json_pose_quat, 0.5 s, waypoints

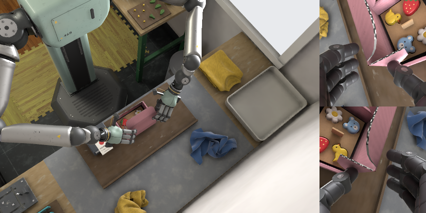R 558 -43 158, 19 65 -73, 78 35 52, 39, tips 0 -30 145, 23 27 147, 0 27 147, -23 27 147. L 561 125 156, 17 -66 -73, -76 39 -53, 39, tips 0 29 145, 23 -27 147, 0 -27 147, -23 -27 147. Base. Camera 837 -249 1484, -21 29 -93, 60 79 11
{"right": {"position": [0.558, -0.043, 0.158], "rotation": [0.077, -0.443, -0.818, -0.358], "gripper": 0.039, "thumb": [0.000, -0.030, 0.145], "index": [0.023, 0.027, 0.147], "middle": [0.000, 0.027, 0.147], "ring": [-0.023, 0.027, 0.147]}, "left": {"position": [0.561, 0.125, 0.156], "rotation": [0.079, 0.423, -0.829, 0.357], "gripper": 0.039, "thumb": [0.000, 0.029, 0.145], "index": [0.023, -0.027, 0.147], "middle": [0.000, -0.027, 0.147], "ring": [-0.023, -0.027, 0.147]}, "base": [0.000, 0.000, 0.000]}

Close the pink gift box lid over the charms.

{"right": {"position": [0.557, -0.042, 0.157], "rotation": [0.070, -0.441, -0.820, -0.358], "gripper": 0.038, "thumb": [0.000, -0.029, 0.145]}, "left": {"position": [0.560, 0.124, 0.154], "rotation": [0.074, 0.421, -0.828, 0.362], "gripper": 0.038, "ring": [-0.023, -0.026, 0.147]}}
